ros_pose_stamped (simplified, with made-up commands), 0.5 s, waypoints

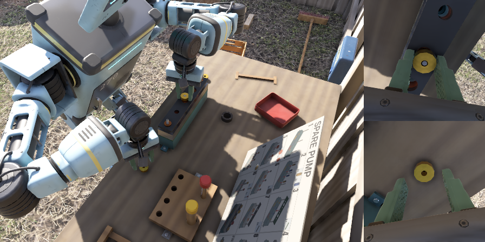R 386 -222 45, 0 0 -100, -46 -89 0, 48. L 386 30 127, 0 0 -100, -96 -27 0, 29. Base. Camera 735 -527 784, -35 53 -77, 84 54 -1
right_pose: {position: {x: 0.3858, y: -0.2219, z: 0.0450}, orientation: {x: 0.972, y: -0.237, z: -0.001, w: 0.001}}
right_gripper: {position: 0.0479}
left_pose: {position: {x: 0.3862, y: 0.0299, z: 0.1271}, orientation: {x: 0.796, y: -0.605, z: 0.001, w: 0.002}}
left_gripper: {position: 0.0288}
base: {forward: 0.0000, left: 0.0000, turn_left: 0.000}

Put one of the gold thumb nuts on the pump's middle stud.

right_pose: {position: {x: 0.3861, y: -0.2221, z: 0.0448}, orientation: {x: 0.972, y: -0.237, z: -0.001, w: 0.001}}
left_pose: {position: {x: 0.3879, y: 0.0286, z: 0.1271}, orientation: {x: 0.795, y: -0.606, z: 0.005, w: -0.001}}
left_gripper: {position: 0.0438}
